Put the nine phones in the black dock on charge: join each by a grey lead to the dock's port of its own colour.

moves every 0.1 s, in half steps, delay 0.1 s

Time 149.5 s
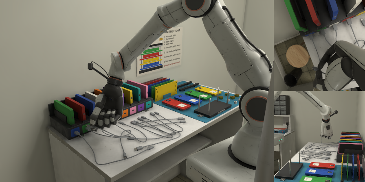C519 R456617473463545419498587549000t525552655i526579657m509564589r486561579l469559572e552501454

R491492509477532506500
R491494507477532506500
R491494507477534506500
R494494505479534506500
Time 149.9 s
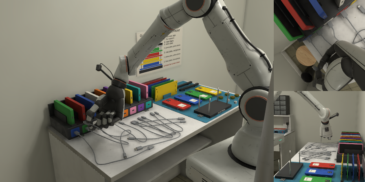C519 R452615475442530424504594533000t526552655i526579657m509564589r486561579l469559572e553501456

R494496505479532506500
R494496505479532506500
R494498505479534506500
R496498504479534506500
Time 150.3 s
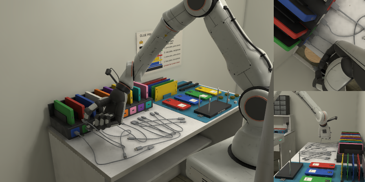C519 R449614477424515437506598516000t526552655i526579657m509564589r486561579l469559572e554501457

R498498502481532507500
R498498502486528505500
R500498500488522503500
R502500500492512501500
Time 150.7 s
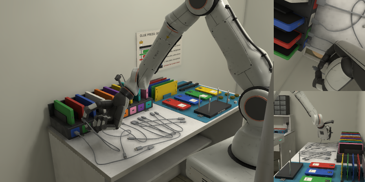C519 R447613479410504456504600501000t526552655i526579657m509564589r486561579l469559572e555500456

R504498500498504502500
hold
hold
R487498515502496498500
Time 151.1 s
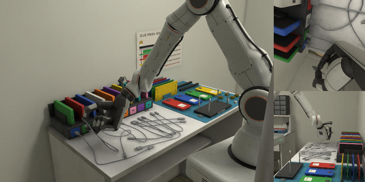C519 R447613480408501461502600498000t526552655i526579657m509564589r486561579l469559572e556499455

R473500532506492495500
R465508541509488493500
R462512545509486491500
R467516541509488491500
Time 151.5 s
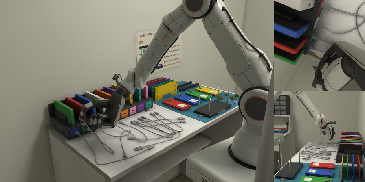C519 R442614485410506456506600502000t526552655i526579657m509564589r486561579l469559572e552503458

R473516534509490493500
R482512521506494496500
R489508513
hold
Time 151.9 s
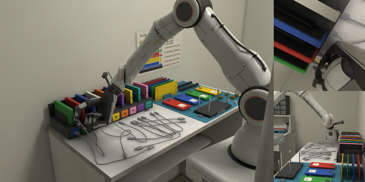C519 R436618492415513449511599508000t526552655i526579657m509564589r486561579l469559572e547510464

hold
hold
hold
R502498500
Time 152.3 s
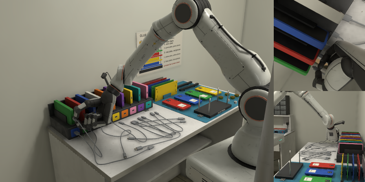C519 R435619493415514450511599508000t526552655i526579657m509564589r486561579l469559572e546511464

hold
hold
R504496504500498500500
hold
hold
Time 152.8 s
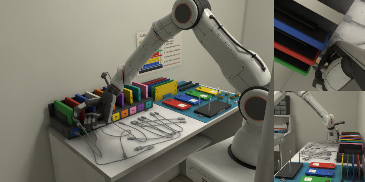C519 R435619494415514449511599509000t526552655i526579657m509564589r486561579l469559572e546511464

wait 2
R502498500
hold
R502498502498498498500
R500496504
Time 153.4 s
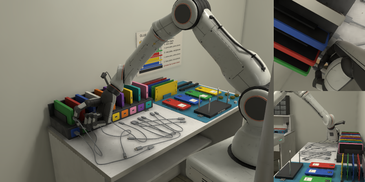C519 R435619494415514449511599508000t526552655i526579657m509564589r486561579l469559572e546511464

R500498504500500500500
R500498502t503528483
R500498502
R500498504
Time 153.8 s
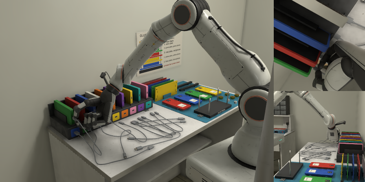C519 R434619494415514448512599508000t526552655i526579657m509564589r486561579l469559572e546512465

R500498504
R500496504
R500496504
R498496506
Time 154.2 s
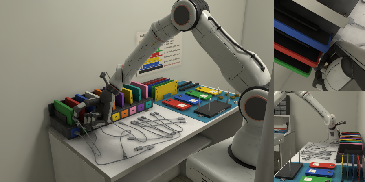C519 R434619495416514448512599508000t525552655i526579657m509564589r486561579l469559572e546512465

hold
R497496508
R495496508
R495496510
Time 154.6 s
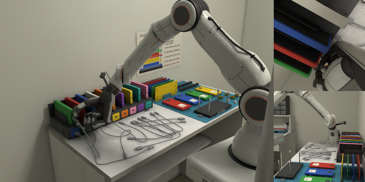C519 R434619495415514448512599508000t524552655i526579657m509564589r486561579l469559572e545513466

hold
R495496508
R495496510
R502498500500500500500
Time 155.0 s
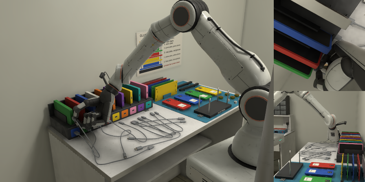C519 R434619495416514448512599508000t523552655i526579657m509564589r486561579l469559572e545513466

R502496498
hold
hold
R504498498
hold
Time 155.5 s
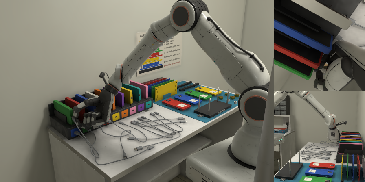C519 R433619496415514449512599508000t522552655i526579657m509564589r486561579l469559572e545513466

hold
R500496502502500502500
R498496506
R495496508
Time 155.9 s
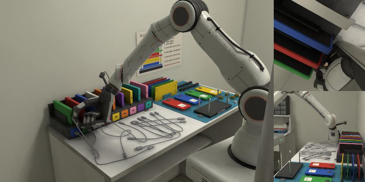C519 R433619496416514448512599508000t522552655i526579657m509564589r486561579l469559572e545513466

R495494508500500500500
R495494508t508527483i506473480
R495494510
R493494509
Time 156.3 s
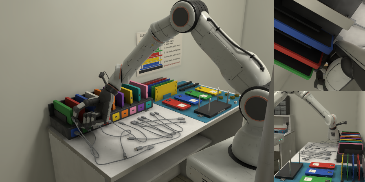C519 R433619496416515448512599508000t522553655i526579657m509564589r486561579l469559572e545514466

R493494511
R493494509
R493494511
Rt507528483i506474482
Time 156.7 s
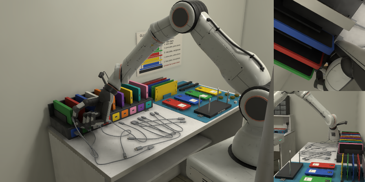C519 R433619496416515448513599508000t522552655i526579657m509564589r486561579l469559572e545514466

R502498500500500500500
R502496500500500502500
hold
hold
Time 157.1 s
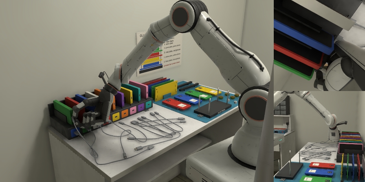C519 R433619496415515449513599508000t522552655i526579657m509564589r486561579l469559572e545513466

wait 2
R504496498
R511496491
R533496467
R550498448
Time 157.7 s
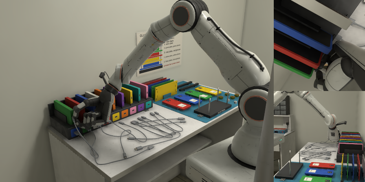C519 R434619495415514449512599508000t522552655i526579657m509564589r486561579l469559572e545513466

R539498459
R515498485
hold
Rt506529481
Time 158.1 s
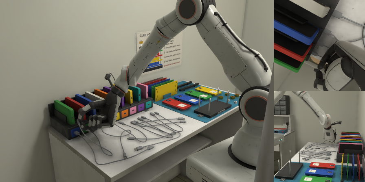C519 R440619488415514449512599508000t522551657i526577655m509564589r486561579l469559572e549507462

Rt505531478i503484492
R502496498t504528483i502487497m500500499r500501499l500501499
Rt503523486i501490499m500501497r499501497l500501498
R504494498504500496500t503520488i501493500m500501496l500501497
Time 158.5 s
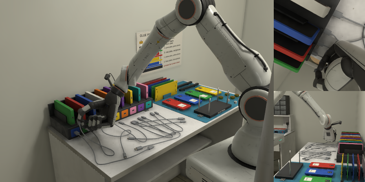C519 R440619488416514448512599508000t524552658i528569649m509564588r486562579l469560572e549507462

R508490497511500489500t502517490i500496502m500501496r499501497l500501498
R513490491518500481500t501512493i498500504m500501498r500502498
R515492489522500478500m500500501r500501500l501500501
R519494491526502474500t502514492i499499503m500499503r500500501l501499502
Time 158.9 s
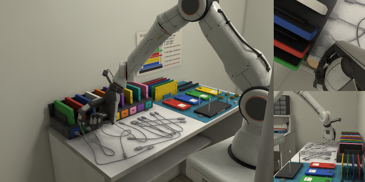C519 R442619487418527450522596517000t523551659i528569651m509566584r485562576l468561569e550504458

R520498496528504474500
R522504498526504474500t502515491i500497501m500499503r500499502
R524508500524504472500t502516491l501499501
R526510502524504472500
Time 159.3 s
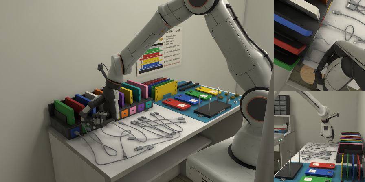C519 R447621487424551460539586534000t523551659i528569651m509564588r486561578l468560571e553499450

R526512502524506472500t503515491
R526514504523506470500
R526516506521506468500
R526516506519508467500i500498502
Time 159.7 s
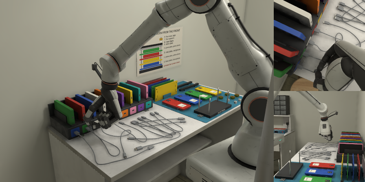C519 R453625489436572473557568545000t523551659i528569651m509564588r486561579l468559572e551497445

R524518506519510467500
R522518506517510467500
R522518504517510467500
R522518504515510467500
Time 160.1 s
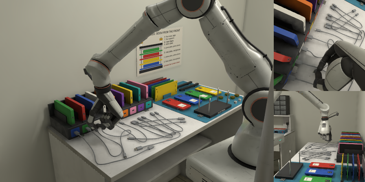C519 R458629491454587486574547548000t523551659i528569652m509564588r486561579l468559572e545501443

R520518504515510465500
R516518503513510465500
R516518501513510465500
R514516497511512467500
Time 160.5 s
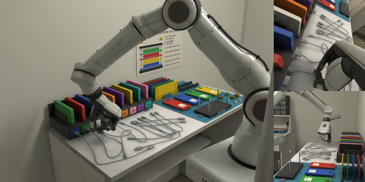C519 R463634492476597498586522545000t523551659i528569652m509564588r486561579l468559572e535509442

R512514497511512467500
R510512495508510471500
R508510495506510476500
R511514491505506486500
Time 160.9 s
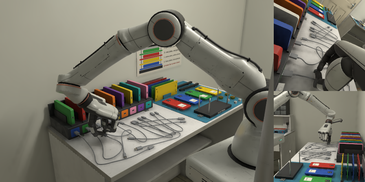C519 R466636492499600505592499539000t523551659i528569652m509564588r486561579l468559572e525520443

R513522487
R513524487
R511518493
R508510495
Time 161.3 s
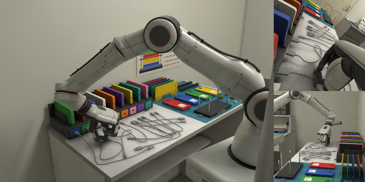C519 R468641490502600507593495538000t523551659i528568651m509564588r486561579l468559572e522524442

hold
hold
hold
R502498500500500500500
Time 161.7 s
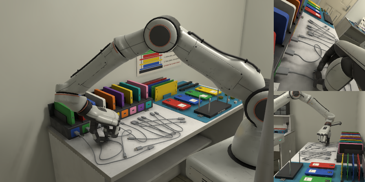C519 R468641490502600507593495538000t523551659i528568651m509564588r486561579l468559572e522524442

hold
hold
hold
R502498500
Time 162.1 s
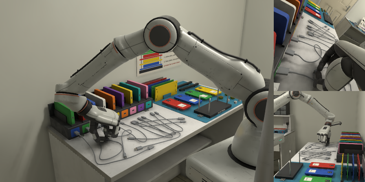C519 R468641490503600508593495538000t523551659i528568651m509564588r486561579l468559572e522524442

hold
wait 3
Rt502513492i500500503m500500501r500500501l500500501
Rt501504495i498509504m500500503r500497504l501500504
Rt501494496i497519505m499499508r500499507l502497509
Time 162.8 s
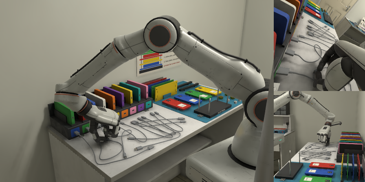C519 R468641490503600507593495538000t523551659i528568651m509564589r486561579l468559572e522524442

Rt501490496i496523505m499498514r500498508l501497507
Rt501490497i496521505m500498512r500499505l500499504
Rt500494499i497514502r500500503l500500502
Rt500498500i499503501m500500503r500500503l501500502
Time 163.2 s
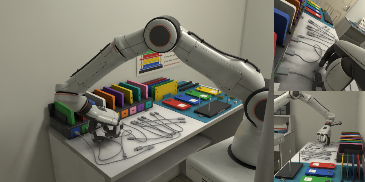C519 R468641490503600507593495538013t524542655i524591656m509562602r486558588l469556580e522524442

Ri500498500r500500503l501500502
R502498498r500500503l500500502
R504502498i500498499r500500502l500500502
R504500498r500499502
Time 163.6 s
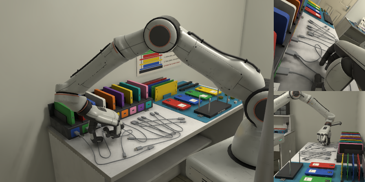C519 R468641490503600507593495537016t524540655i524594657m509561605r486558591l469557583e522524442

R504496498i500499500l501499501
R502486498r500499501l501499501
R502476498498500500500
R504472498500494502500
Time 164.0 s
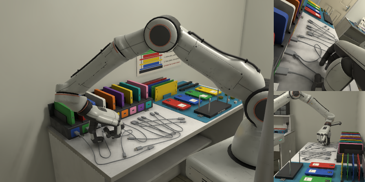C519 R469641489503600507593495538016t524541655i524593657m509561605r486557593l470556584e522524442

R510480497504482504500
R517490491506472504500
R517492489508468505500
R517492491508468505500
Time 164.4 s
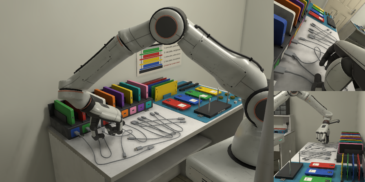C519 R470637489499600509587496548016t524541655i524593657m509561605r486557594l470555585e526517439

R517492491506468504500
R517492491506470504500
R517492491508470505500
R519492491507468507500
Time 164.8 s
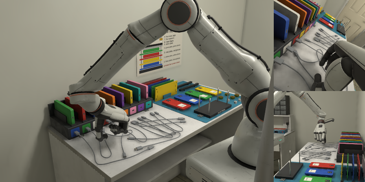C519 R473636487493599513573496568016t524541655i524593657m509561605r486557594l470555585e533508434

R519492491505468506500
R515494493506476504500
R508496495504488502500
hold
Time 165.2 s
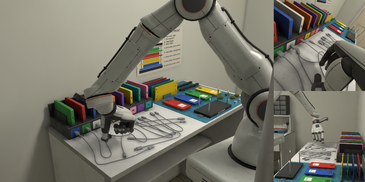C519 R476635486486598515556496582016t524541655i524593657m509561605r486557594l470555585e541501431

hold
hold
hold
hold
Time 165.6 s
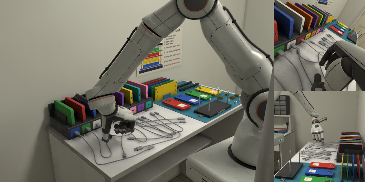C519 R476634485485598515555495583016t524541655i524593657m509561605r486557594l470555585e542500430

R502500502
hold
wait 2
R497482490494502502500t499495500i499505500
R490470473490502501500t498489504i498510504
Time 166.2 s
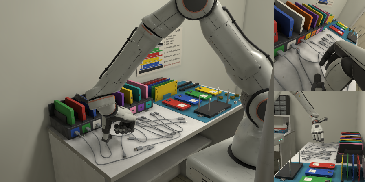C519 R476635486485598515555495583016t524541655i524593657m509561605r486557594l470555585e541501431

R476470448484500503500t497488509i498510508
R466482425480498504500i498508507
R461490417477496506500
R462502419477496506500
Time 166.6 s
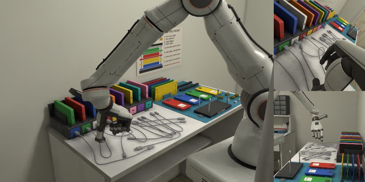C519 R470630475483598505556505583034t521528663i522605664m509562605r486557594l470555585e544498428

R471514435478496504500
R483524459482498503500t500499500
R496530478488500501500
R503530488
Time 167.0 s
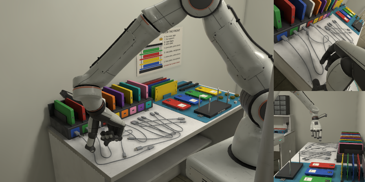C519 R464632460481598491554518582035t521527664i521606665m509562605r486557594l470555585e542499426

R506520494
hold
hold
hold
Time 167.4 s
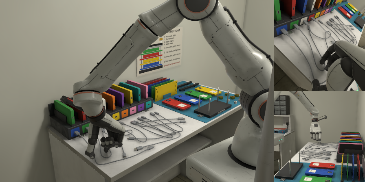C519 R464637458481597489554520582036t521527664i521606665m509562605r486557594l470555585e541501426

hold
R500504498500500502500
R498508498
R502510496
R504508496
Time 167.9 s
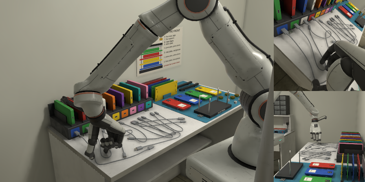C519 R464638458480597489554521582036t521527664i521606665m509562605r486557594l470555585e540501426

R507506493
R511504487
R518502475498500500500i500500501
R525500466
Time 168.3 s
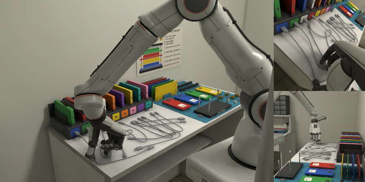C519 R464639457480597489554521582036t521527664i522605664m509562605r486557594l470555585e540501425

R527500462
R529500460i499502501
R529500462
R529502462i499501501
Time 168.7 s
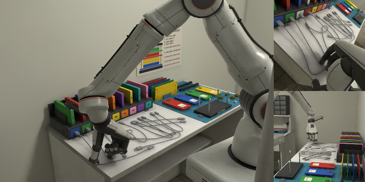C519 R469639449479597489554521582036t521527664i522606665m509562605r486557594l470555585e543498422

R522504472
Ri497495500
Ri497493499
Ri497491499
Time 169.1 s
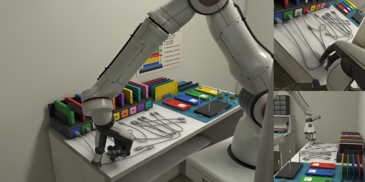C519 R471638446479597489552520583039t521526664i524613667m509562605r486557594l470555585e545497421

R513506491i497490499
R508506497i497489498
R506506504i496488498
R505500510i497488498
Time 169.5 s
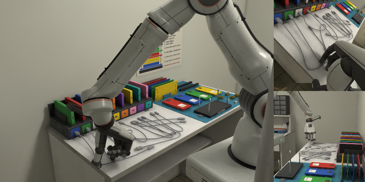C519 R471638446480597489552520583038t521526664i522609666m509562605r486557594l470555585e545497421

R507490515
R509482519
R512480521i497498499
R511486515i497501499
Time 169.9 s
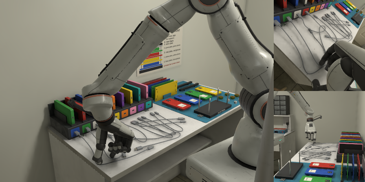C519 R472636450480597488553521582033t521526664i522600665m509562605r486557594l470555585e546497422

Ri499505500
Ri499506501
hold
hold
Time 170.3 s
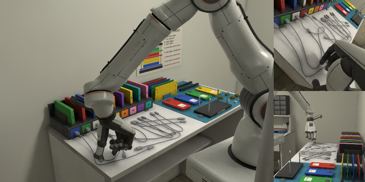C519 R473635451480597488554521582036t521526664i521605665m509562605r486557594l470555585e548496423

hold
hold
hold
hold
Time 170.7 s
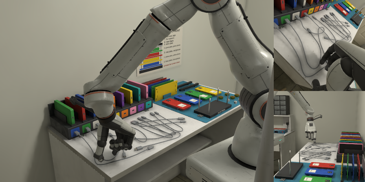C519 R473635451480597488554521582036t521526664i521606666m509562605r486557594l470555585e548496423

hold
R505484518504508498500t502504493i502497493
R509470541506516496500t503510491i503491491
R511468565509524493500t503512493i503489493
